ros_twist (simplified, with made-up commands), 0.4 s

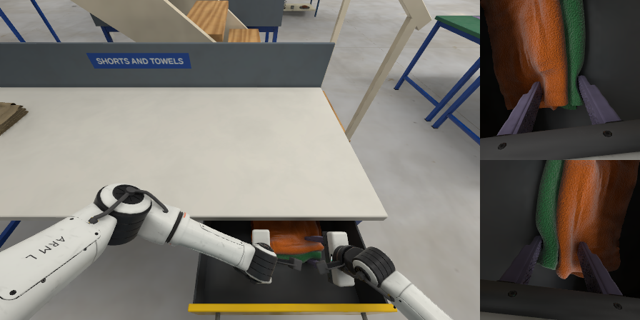R 348 -241 651, 39 19 -90, 92 0 39, 61. L 354 -77 648, 38 -12 -92, -92 0 -38, 61. Base. Head 0 49. Camera 147 0 1356, 65 0 -76, 0 -100 0

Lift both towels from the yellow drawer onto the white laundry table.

right_twist: {linear: {x: 0.011, y: 0.001, z: -0.002}, angular: {x: 0.00, y: -0.16, z: 0.00}}
right_gripper: {position: 0.051}
left_twist: {linear: {x: 0.009, y: -0.001, z: 0.000}, angular: {x: 0.00, y: -0.17, z: 0.00}}
left_gripper: {position: 0.051}
cmd_vel: {linear: {x: 0.000, y: 0.000}, angular: {z: 0.000}}
head: {pan: 0.00, tilt: 0.00}
